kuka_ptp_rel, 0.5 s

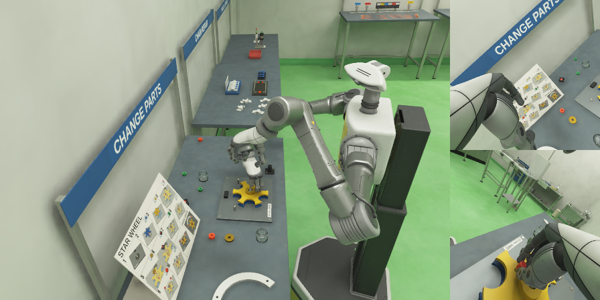R joints 69 20 -65 99 100 -64 -39, 469 164 72, -9 8 -99, -53 84 12, 3, tips 17 40 133, 25 63 135, 7 56 133, -11 47 60. L joints -1 97 53 117 102 -101 33, 416 507 473, 0 0 -100, -100 0 0, 33, tips 14 -17 124, 16 -84 126, 6 -47 80, -11 -44 71. Torso joints 733. Base. Camera 185 1274 1070, 30 -77 -56, -94 -34 -5

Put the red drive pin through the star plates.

R: PTP_REL {A1 0.29, A2 -0.17, A3 -1.28, A4 0.66, A5 -2.17, A6 0.31, A7 1.07}
R: GRIP(0.0)
R: SET_thumb({thumb_x 0.0, thumb_y -11.8, thumb_z 5.1})
R: SET_index({index_x 2.8, index_y 10.9, index_z 4.1})
L: PTP_REL {A1 -0.04, A2 0.18, A3 -0.23, A4 -0.12, A5 -0.01, A6 0.25, A7 -0.05}
L: GRIP(32.4)
